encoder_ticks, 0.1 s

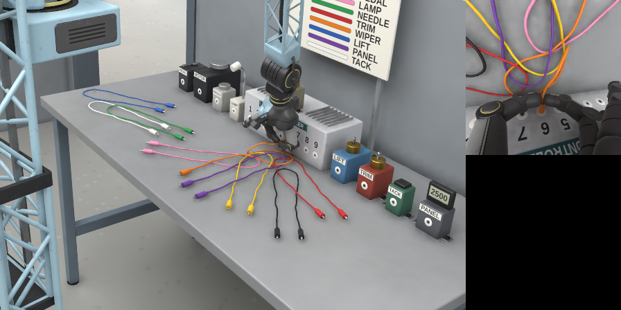R joints 26 76 17 93 -21 -1 -83, 760 -79 37, 30 19 -93, 13 96 24, 1, tips 0 -14 158, 30 120 161, 0 10 159, -30 120 160. Torso joints 805. Camera -596 -1159 866, 65 61 -45, 70 -72 4
2341,2918,2243,3111,1807,2032,1108,1,0,-14,158,30,120,161,0,10,159,-30,120,160,805

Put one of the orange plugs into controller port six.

2343,2920,2246,3101,1805,2039,1108,0,0,1,149,30,112,167,0,-14,143,-30,112,166,806
